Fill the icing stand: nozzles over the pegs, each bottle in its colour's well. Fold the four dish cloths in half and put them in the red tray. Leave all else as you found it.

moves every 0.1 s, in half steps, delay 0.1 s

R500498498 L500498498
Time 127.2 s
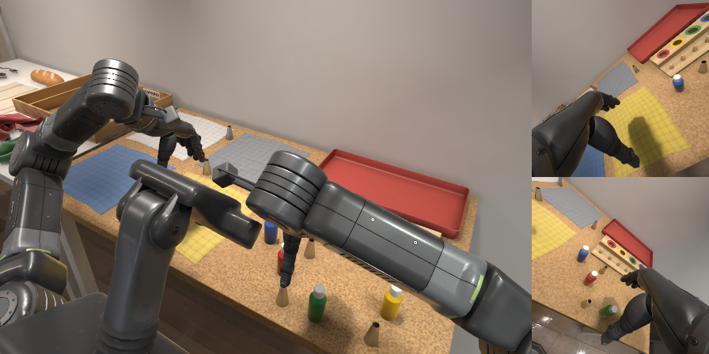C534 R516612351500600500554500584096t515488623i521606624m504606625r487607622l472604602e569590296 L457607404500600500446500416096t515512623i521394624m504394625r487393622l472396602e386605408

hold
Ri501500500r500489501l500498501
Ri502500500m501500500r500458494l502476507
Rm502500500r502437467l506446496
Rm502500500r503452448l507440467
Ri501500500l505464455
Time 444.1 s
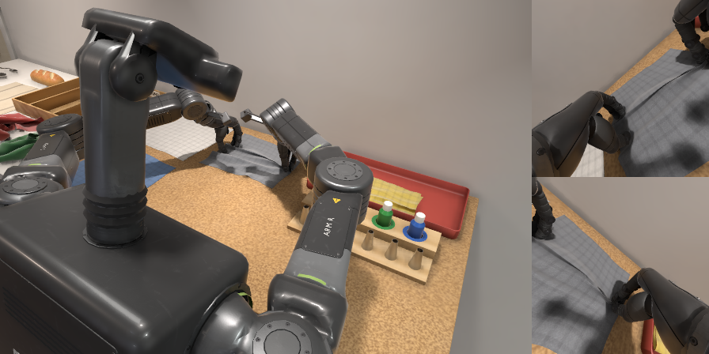C534 R517646470500600501548499588000t515537625i523549625m507553626r490543556l478542551e532597372 L473645495507599509441511420032t515474624i524427625m506426625r491460566l479461560e386608434

Lt500512501
Lt500512501
Lt500511501
Lt500511501
L499504496t500511501
L501504496498500502500t500511501
L500504498495500503500t500511501
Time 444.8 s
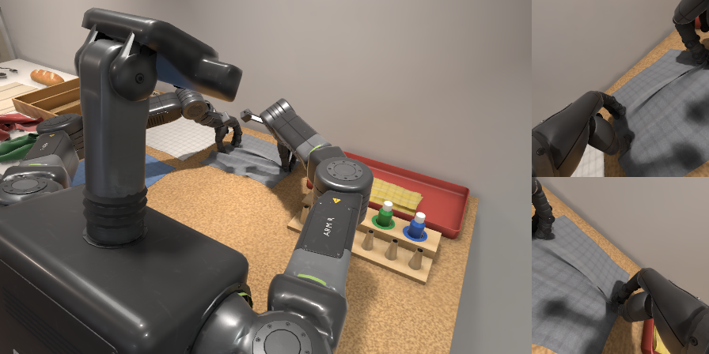C534 R517646470500600501548499588000t515537625i523549625m507553626r490543556l478542551e532597372 L473645495507599509441511420037t515478624i524427625m506426625r491460566l479461560e386608434

L502506500493500507500t500511501
L502506502490500509500
L502504502490500509500
L502504500491500507500t500512500i500497500m500498500
Lt500512500i500496500m500497500e512492504
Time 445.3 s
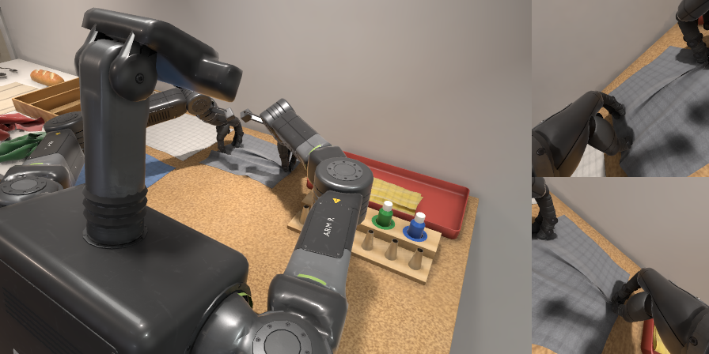C534 R517646470500600501548499588000t515537625i523549625m507553626r490543556l478542551e532597372 L474645495502600502440503420041t515482625i524427625m506426625r491460566l479461560e390607435

hold
hold
hold
Lt500494499i500503500m500502500r500500499l500500499
Lt500487498i500506499m500505499r500500497l501500497
Lt501483498i499507499m500507499
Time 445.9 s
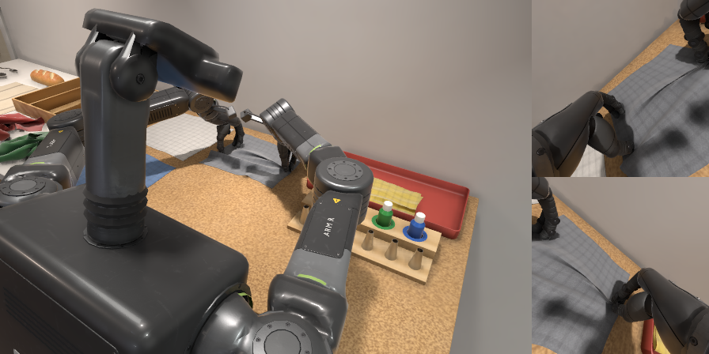C534 R517646470500600501548499588000t515537625i523549625m507553626r490543556l478542551e532597372 L474646495500600500440500420050t515489625i524423625m506424625r491460566l479461560e392605435

Lr500500497l501500497
Lt500495500i500503500r500500497
Li500503500m500502500l500500498
Lt499502501r499500497l500500498
Lt500503501m500501501
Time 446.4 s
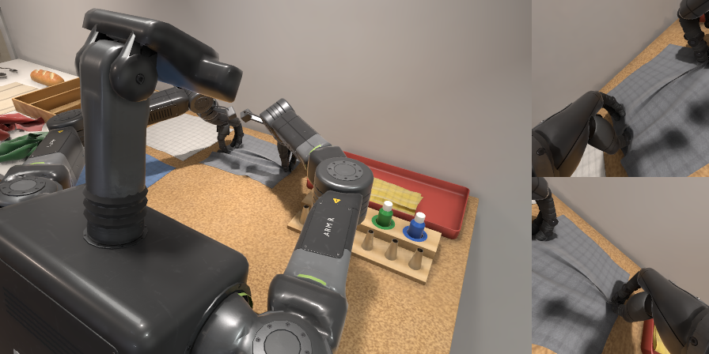C534 R517646470500600501548499588000t515537625i523549625m507553626r490543556l478542551e532597372 L474646495500600500440500420029t516474623i523429625m506431624r491460561l479461556e391605435

Lt500504501i500500501m500498501r500500501l500500501
Lt499507501i501496501m500495501r500499504l500500503
Lt499508501i501494501m500493501r500500504
Lt499507500i500494500m500494500
Lt500506500i500494500m500495500r500500502l500500502
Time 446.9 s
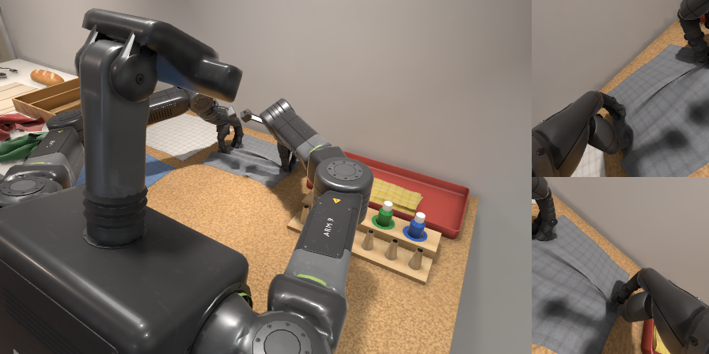C534 R517646470500600501548499588000t515537625i523549625m507553626r490543556l478542551e532597372 L474646495500600500440500420034t515478624i524429625m506428625r490460563l479461557e391605435

Lt500505500i500495500r500500502
Lt500505500i500496500l500500502
Lt500501500i500498500
Lt500495500i500502500m500502500l501500500
Lt501489499i500505500m500504500r500499498l501500498
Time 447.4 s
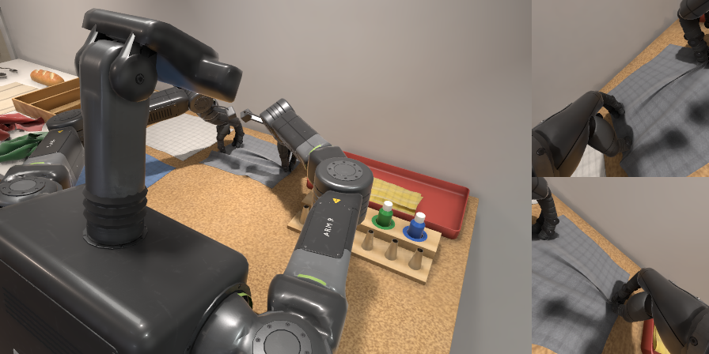C534 R517646470500600501548499588000t515537625i523549625m507553626r490543556l478542551e532597372 L474646495500600500440500420042t515481624i523424625m506424625r490460566l478461559e391605435

Lt501485498i500507500m500507499r500500497
Lt501487498i500507499r500500497l501500497
Li499508499m500505499r500500497
Lt500498500i499506499l500500498
Lt499503501i500503500m500500501r499500500l501500500
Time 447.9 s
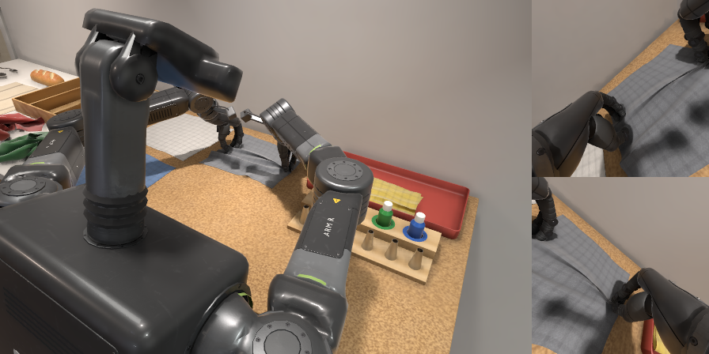C534 R517646470500600501548499588000t515537625i523549625m507553626r490543556l478542551e532597372 L474646495500600500440500420019t516466622i523430625m506432624r490460562l479461556e392605435

Lt499508501i501500500r500500502l500500502
Lt499510502m500498502r500499504l500500503
Lt500506502i500501501m500500501l500500503
Lt500501500i500499500r500500502
Lt500495499i500502499m500502499r499500500
Lt501492498i500504499m500504498r500500497l500500497
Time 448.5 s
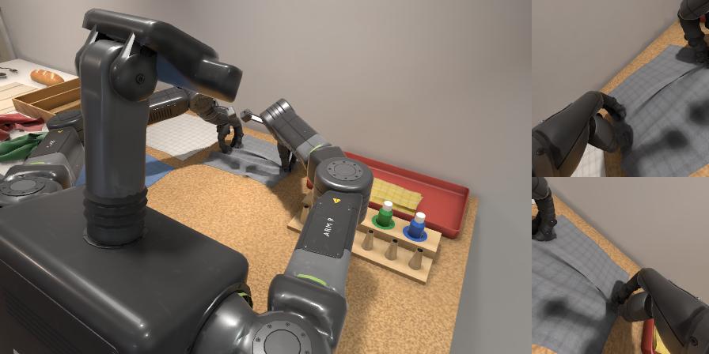C534 R517646470500600501548499588000t515537625i523549625m507553626r490543556l478542551e532597372 L474646495500600500440500420027t515473624i524431625m506431625r490460565l479461559e391605435

Lt501494499i500503500m500503499
Lt500495499m500503500r500500497
Lt500499500m500500501r500500497l501499498
Lt500502501l501499498
Li500501500r500499498l500499498
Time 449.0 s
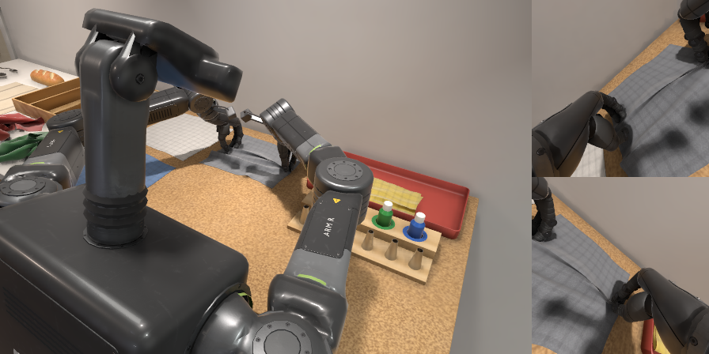C534 R517646470500600501548499588000t515537625i523549625m507553626r490543556l478542551e532597372 L474646495500600500440500420017t516466622i524432625m506435624r490460562l479460556e391605435

Lt500503501r500499500l499500500
Rt502516494i499494497m499493496r500500501l500500501 Lr500500501l500501501
R501500496t501508497i500502500m499499498r500499502l501499503 L500498498r500500502l501501502
R501498496t500499499i499504499m499506499r500499505l501498507 L500496498t500502500r500500503l501500502
R499496496i500509501m500505500r500498507 L500494498l500500502
R501488496i501509499m500505500 L501488496t500503500i500499500m500498500
R501480496t500493500i501513500m500507500r500498503l500500502 L501480496t500505501i500497501m500496501r500500502l500500502
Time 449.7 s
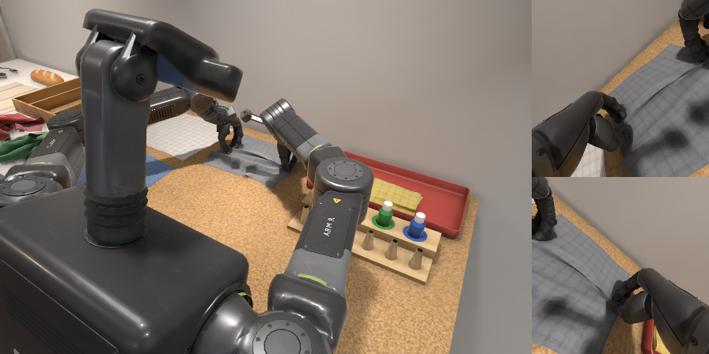C534 R517646470500600500548500588003t515536624i523553625m506557625r490541562l479539557e532597372 L474646495500600500440500420021t515470624i524433625m506434625r490459563l479460557e392605435

R501474496t500492500m500508500r500500502 L501472496t500508501i500495501m500494501
R500470498i500505500r500500502 L500468498t500508500i500496500m500494500r500500502
R500470498m500502500 L500468498t500505500r500501501l500500501
R499474496 L500472498t499500500i500501500m500501500
R499482496t500494500i500505500m500505500 L501482496t500504500i500496500m500496500
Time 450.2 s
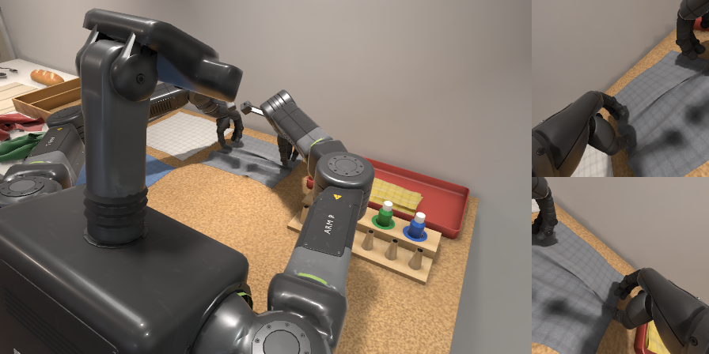C534 R517640470500600500548500588022t515528624i524565625m506565625r490540566l478539559e532594372 L474640495500600500440500420036t515479624i524428625m506427625r490459566l479460559e392603436

R499490496t500489500i500511500m500511500 Lt500509500i500490500m500491500
R499496494t500485500i500515500m500516500 L499496494t500515500i500485500m500485500
R499498494t501483500i500517500m500517500 L497498493502500498500t500517500i500484500m500484500
R499498494502500498500t500482500i500517500m500517500 L497498493t500518500i500483500m500483500
R497498493t500482500i500514500m500517500 L497498493502500498500t500515500i500483499m500483500
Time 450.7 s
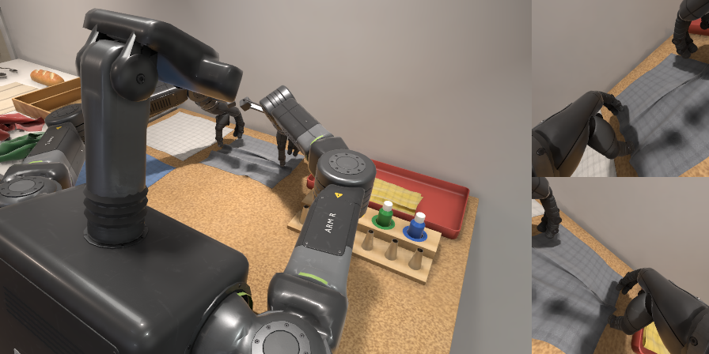C534 R517638470500600500548500588054t515512624i524582625m506582625r490540566l478539559e532593372 L473638495501600500440501420066t515493625i524412626m506412625r490460566l478460559e391603435

R497498493502500498500t500484500i500516500m500517500 L499498492502500498500t500513498i500488498m500487499
R497498491504500499500t500487499i500513499m500513500 L497498491502500498500m500493500
R495498491 L497498491502500498500
R495498493504500499500i500502499 L497498491504500499500i500497499
R495498493 L497498491504500499500
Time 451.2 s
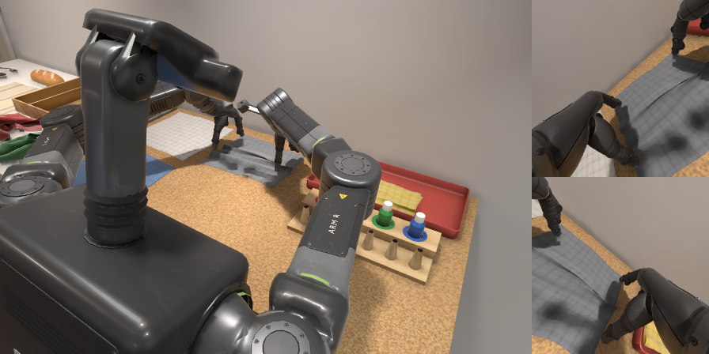C534 R516638469502600503548497588096t515488623i524604625m507606626r490540566l478539559e534593371 L473638494502600502440503420096t515512623i524398626m507394625r490460566l478460559e389603435

R495500491504500499500 L497498491504500499500
R495498491504500499500 L497496491503500496500
R495498491505500497500 L497496491503500496500
R495498491 L495498491503500496500
R495498493502500498500 L497498491504500499500
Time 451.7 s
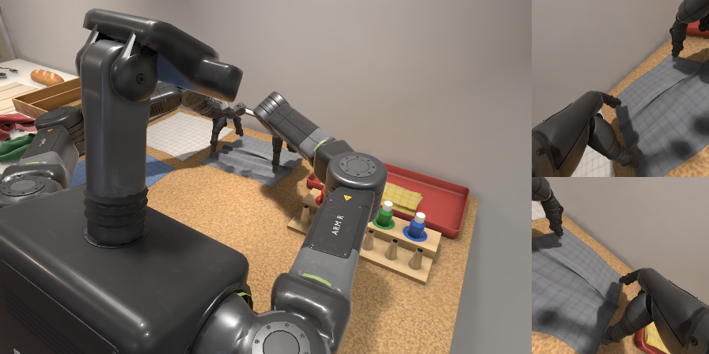C534 R515638467503600507548493587096t515488623i524602626m507606625r490540566l478539559e537593370 L472638492504600506440507420096t515512623i524396625m507394626r490460566l478460559e386604434

R497498493504500499500 L497498491504500499500
R497498493 L497498491502500498500
R499498494502500498500
hold
R501498496
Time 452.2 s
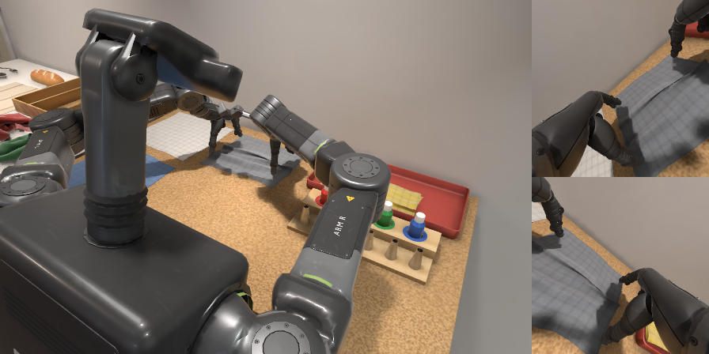C534 R513638467505599509548490587096t515488623i524602626m507606625r490540566l478539559e538593370 L471638491506600508441510420096t515512623i524396625m507394626r490460566l478460559e383604433

hold
hold
R499498496 L499496494502500498500
R497498493502500500500
R497496493502500498500 L497498493502500498500
R497498493502500498500 L499498494502500498500
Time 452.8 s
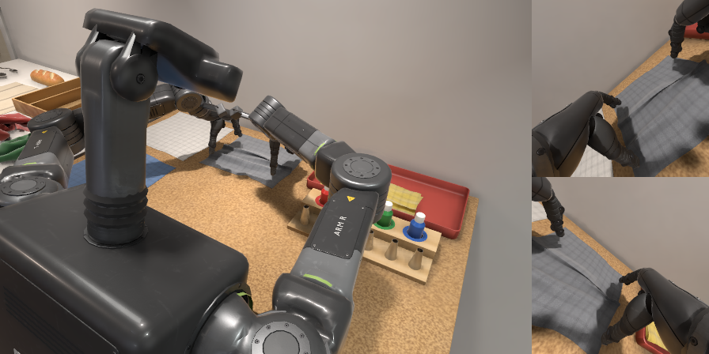C534 R513638466505599510548489587096t515488623i524602626m507606625r490540566l478539559e538593370 L471638490507599509441511420096t515512623i524396625m507394626r490460566l478460559e383605433

R497498495 L499498494
R497500495 L499498494
R499504496 L499504496
R499510496 L499512496
R501516496 L500516498
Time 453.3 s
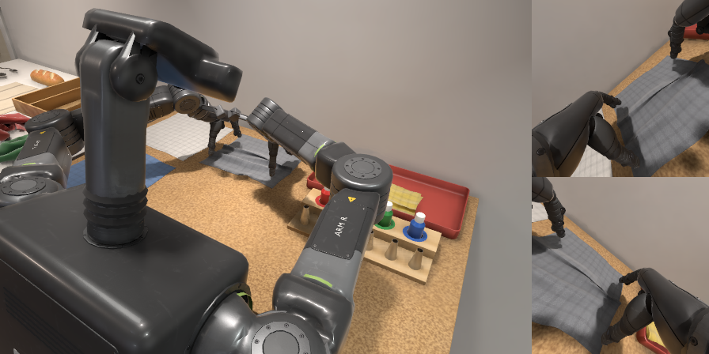C534 R512639466506599510548488587096t515488623i524602626m507606625r490540566l478539559e539594370 L471639490507599510441512420096t515512623i524396625m507394626r490460566l478460559e382605432

R501520496 L500518498
R500520498 L500518498
R500518498 L501518496
R500514498 L501514496
R501510496 L501510496
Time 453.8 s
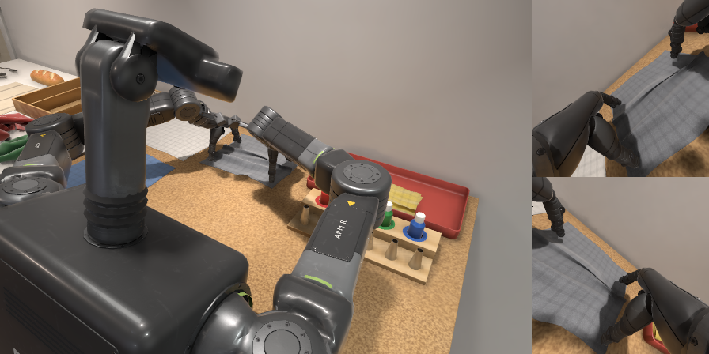C534 R513644466506599510548488587096t515488623i524602626m507606625r490540566l478539559e539596370 L471644490507599510441512420096t515512623i524396625m507394626r490460566l478460559e381607432

R497504491e500498500 L499504494
R492504485t501500500 L497504491
R491504480 L494504489
R489504478 L492504487t501502500
R487506478t501493498 L490504484t502503499
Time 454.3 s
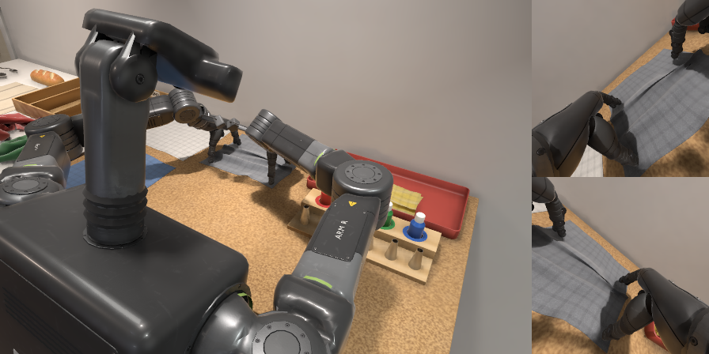C534 R512645464506599510548488587096t515493624i524602626m507606625r490540566l478539559e540596369 L470645489507599510441512420096t514510623i524396625m507394626r490460566l478460559e380607432

R486506477t500490497 L490504484t502506498e487496496
R486506477t501488497 L490506484t503509497
R484506475t501486496 L490506484t503511497
R486506475t501486495 L491506482t502511497
R486504477t502488495 L491504482t502509497
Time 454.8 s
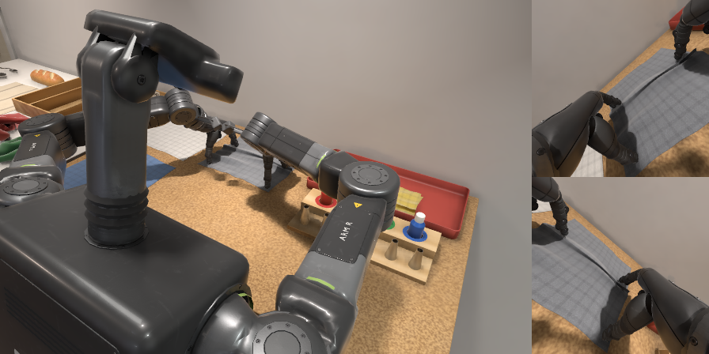C534 R509645459506599510548488587096t514492624i524602626m507606625r490540566l478539559e542596368 L468645486507599509441512420096t515508623i524396625m507394626r490460566l478460559e378606431

R487502478 L490504484t502507497
R487502478t502495498 L492504485t502504498
R489500480t502498499 L492502487t502502499
R489500482t502500500e503494496 L494502487t501500500
R492500487t503500500 L495502491t499500500
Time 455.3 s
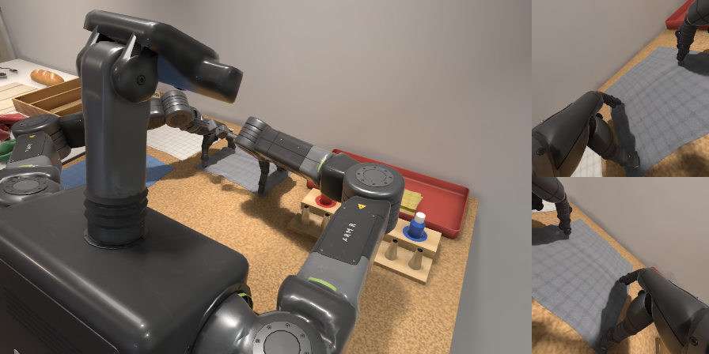C534 R506645455506599510548488587096t516484621i524602625m507606625r490540566l478539559e543596367 L466645483507599509441512420096t516512622i524396625m507394626r490460566l478460559e375607430

hold
Rt502500500 Lt502503499
R501502496 Lt498503499
Rt501500500 Lt502504499
Rt501501500 L499502494t498503499
L495502491t502504498
Rt501502501 L495502491t499504498
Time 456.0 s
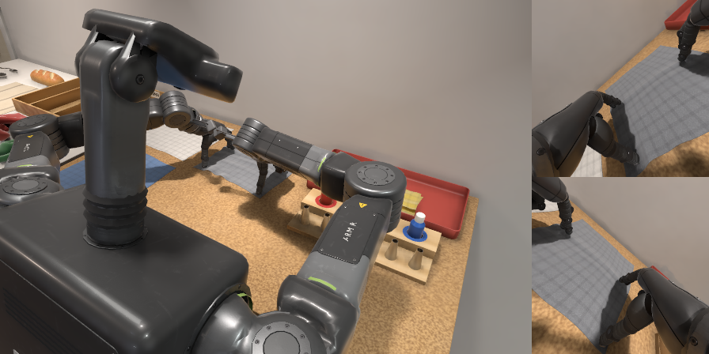C534 R505645453506599510548488587096t517485621i524602625m507606625r490540566l478539559e544595367 L466645482507599509441512420096t516509623i524396625m507394626r490460566l478460559e374606429

Rt500502501 Lt502506498
L499502496t497504499
Rt502502501 Lt501503499
Rt502503501 Lt498502499
Lt502503499
R500494498 L501494496t497502499
R500484500t501504502 L500484498t501502500
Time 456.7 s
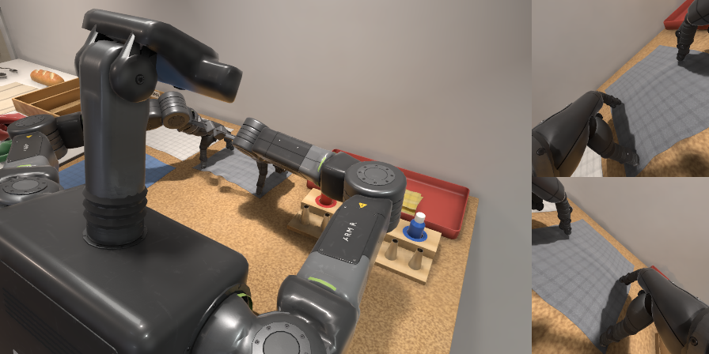C534 R505645453506599510547489587096t517486622i524602625m507606625r490540566l478539559e544595367 L465645481507599509441512420096t516510622i524396625m507394626r490460566l478460559e374606429

R507478509 L507476507t497501500
R517476519t498500501 L517476521t500501501
R525484531 L525484531t496500501
R530492537t497498500 L530492539t501501501
R530498539 L532496542
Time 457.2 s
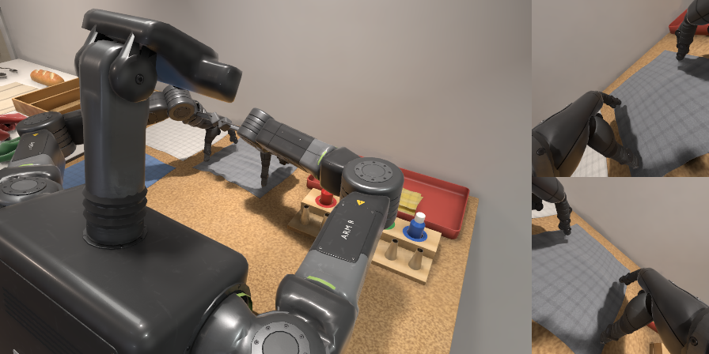C534 R508641457506599510548488587096t517489623i524603625m507606625r490540566l478539559e543594368 L468641485507599509441512420096t514512622i524396625m507394626r490460566l478460559e378606431

R530498539500500502500 L532498542500500502500
R530498539 L532496540
R530498539 L532496540
R525506531e471504514 L525506535e541498511
R517516521 L518516525
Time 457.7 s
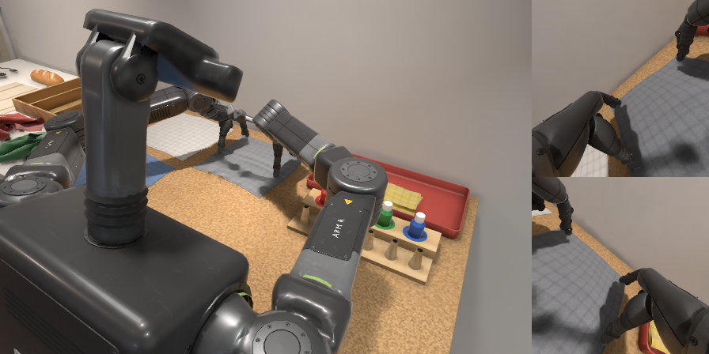C534 R516641469505599509548490587096t515488623i524603625m507606625r490540566l478539559e537596370 L477641498506599508440511420096t515513623i524396625m507394626r490460566l478460559e390606435

R509518510 L510518512
R504518501500500500500 L504516503500500500500
R502510498 L500510498
hold
hold
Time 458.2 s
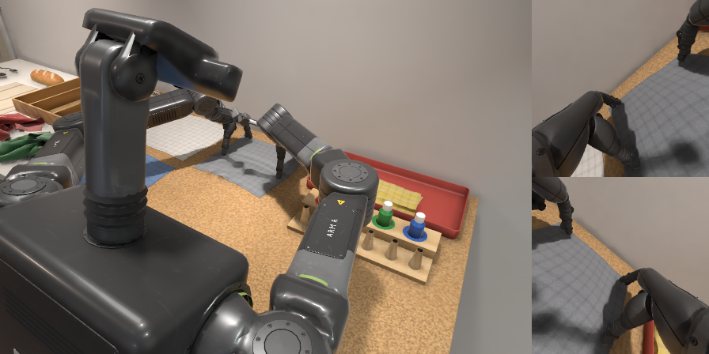C534 R518645472505599509548490587096t515487623i524603625m507606625r490540566l478539559e534597371 L479645500506599508440511420096t515513623i524396625m507394626r490460566l478460559e394607436

hold
R502502498 L502502500t500499500
R502502500
R504502503 L504502503
R506502503t499502501 L503502505
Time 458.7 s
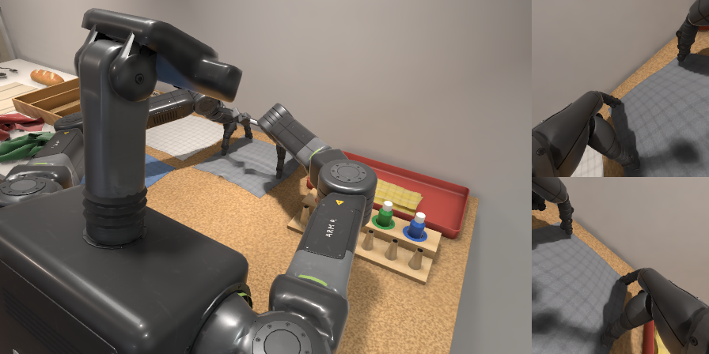C534 R518645472505600509548490587096t515486622i524603625m507606625r490540566l478539559e534597372 L479645501506599508440510420096t515514622i524396625m507394626r490460566l478460559e395607436

R505500505t499504501 L505500505
R507500505 L505500505t500495502
R507500505 L505500505t500494502
R507500505t500504501 L505500505t500493502
R505500505t499502500 L505500505t500491503
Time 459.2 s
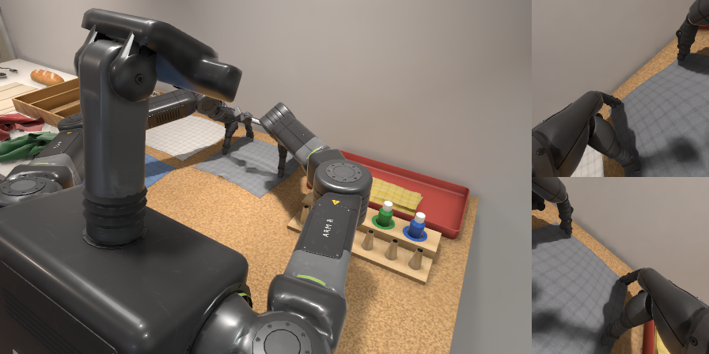C534 R519645474505600509548490587096t515486621i524603625m507606625r490540566l478539559e532598372 L480645502506600508440510420096t515516622i524396625m507394626r490460566l478460559e397607436

R503500505t499499500 L505500505
R504498503t499499500 L503500505t500491503
R504498503 L504500503t500491503
R504498501 Lt500491503
Lt500491503
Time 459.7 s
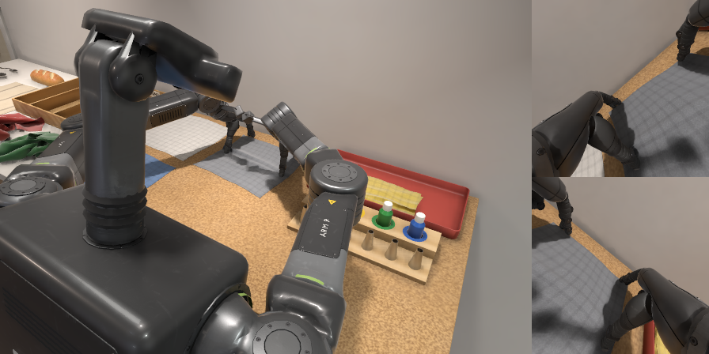C534 R520646475505599509548490587096t514482620i524603625m507606625r490540566l478539559e530598373 L481645504506600508440510420096t515514622i524396625m507394626r490460566l478460559e398607436

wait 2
Lt500492502
hold
R500494498
R501488496
R499482496t500502501
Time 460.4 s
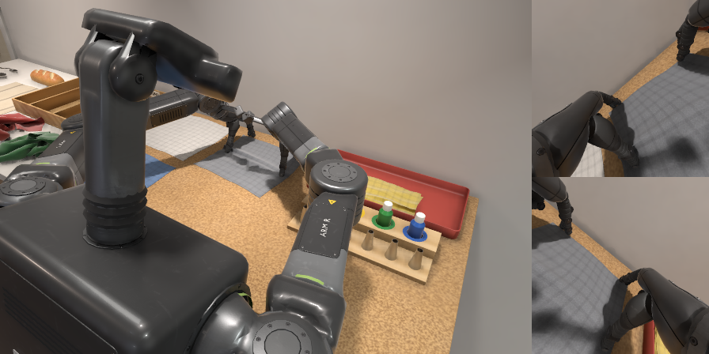C534 R520645476505599509548490587096t514483620i524603625m507606625r490540566l478539559e530598373 L481645504506600508440510420096t515511623i524396625m507394626r490460566l478460559e399607436

R499480496t501503502
R497484493t501512504i500496500m500495500
R497492491t501516503i500490500m500489500 Lt501494502
R496498489t500515502i500491500m500488500
R494500487i500494499m500488500
